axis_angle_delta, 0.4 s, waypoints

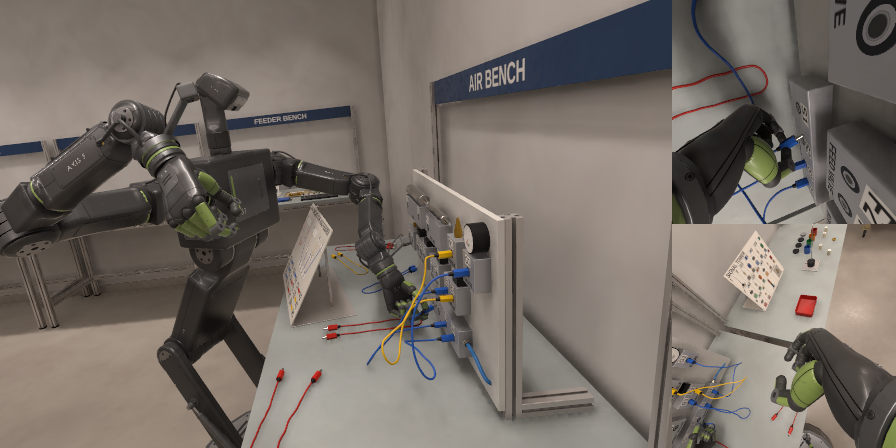R 408 -441 415, 45 54 -72, 45 -83 -34, 14, tips 17 26 106, 17 67 108, 7 43 75, -10 40 66, -21 39 60. L 596 -40 72, 81 -51 -30, 14 -32 94, 1, tips 18 -33 107, 19 -54 108, 6 -45 63, -10 -43 56, -22 -41 51. Base. Camera 803 -917 554, -42 87 -25, 91 41 -11

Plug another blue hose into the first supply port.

right position: 0.0 0.0 0.0; rotation: -0.97 0.21 -0.12 0.1; gripper: 1.4; thumb: 0.0 0.0 0.0; index: 0.0 0.0 0.0; middle: 0.0 0.0 0.0; ring: 0.0 0.0 0.0; little: 0.0 0.0 0.0
left position: 0.9 0.7 0.3; rotation: 0.22 0.80 0.56 0.1; gripper: 0.0; thumb: 0.4 -2.2 -1.5; index: 0.5 2.2 -1.8; middle: 0.0 0.0 -0.1; ring: 0.0 0.0 0.0; little: 0.0 -0.1 -0.1
base: 0.0 0.0 -0.1
